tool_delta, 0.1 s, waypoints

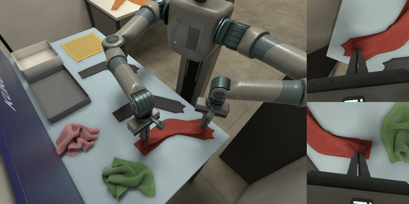R -35 712 359, 0 100 0, -76 0 -65, 6. L 245 713 424, 0 100 0, -96 0 29, 4. Base. Camera 765, 0 79 62, 100 0 0

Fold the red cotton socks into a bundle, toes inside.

R508504526500500500501 L507495526500500500497 B500500500
